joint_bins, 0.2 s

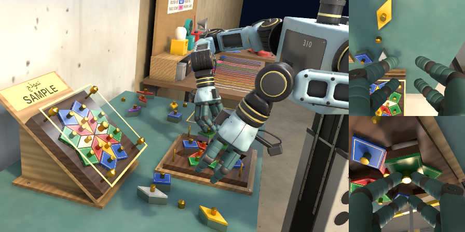R joints 59 62 -77 132 -94 70 46, 310 -102 91, -14 40 -91, -94 -34 0, 9, tips 18 -13 131, 19 12 131, -19 9 129, -19 -7 129. L joints 109 82 -112 121 -93 62 100, 474 291 175, 37 -21 -91, 50 87 0, 21, tips 19 19 131, 19 -19 131, -19 -19 131, -19 19 131. Torso joints 715. Base. Camera 741 875 522, -27 -89 -36, -96 25 10

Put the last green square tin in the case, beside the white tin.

128 127 128 125 132 130 119 0 128 128 128 128 128 128 128 128 128 128 128 128 128 128 128 128 128 128 128 49 128 128 128 128 128 128 128 128 128 128 128 128 128 128 128 128
